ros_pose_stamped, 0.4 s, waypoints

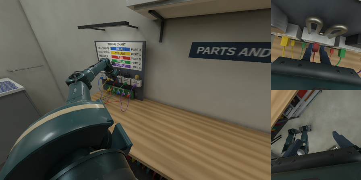R 271 -375 303, 0 0 -100, 0 -100 0, 110. L 346 817 178, 43 23 -87, 49 -87 0, 26. Base. Head 57 29. Camera 79 77 501, 47 74 -48, 84 -54 0
right_pose: {position: {x: 0.2706, y: -0.3748, z: 0.3031}, orientation: {x: 1.000, y: 0.000, z: 0.000, w: 0.000}}
right_gripper: {position: 0.1100}
left_pose: {position: {x: 0.3459, y: 0.8174, z: 0.1782}, orientation: {x: -0.936, y: -0.246, z: -0.244, w: 0.062}}
left_gripper: {position: 0.0264}
base: {forward: 0.0000, left: 0.0000, turn_left: 0.000}
head: {pan: 1.001, tilt: 0.501}

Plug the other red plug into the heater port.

right_pose: {position: {x: 0.2705, y: -0.3749, z: 0.3031}, orientation: {x: 1.000, y: 0.000, z: 0.000, w: 0.000}}
left_pose: {position: {x: 0.3454, y: 0.8181, z: 0.1787}, orientation: {x: -0.936, y: -0.245, z: -0.243, w: 0.061}}
left_gripper: {position: 0.0336}
base: {forward: -0.0001, left: -0.0001, turn_left: 0.000}
